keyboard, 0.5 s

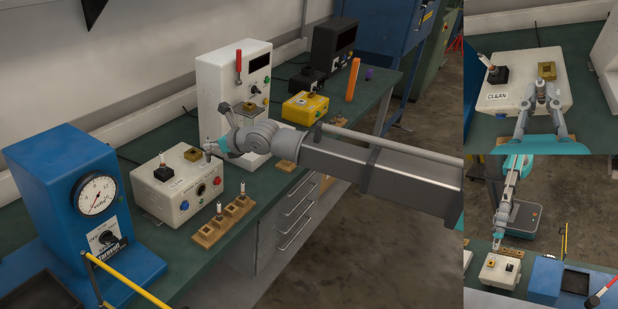R -62 520 813, -70 47 54, 63 5 78, 10. Camera 732, 0 56 83, 100 0 0

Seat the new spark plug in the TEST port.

> a45 r4 w49 i4 l1 x10
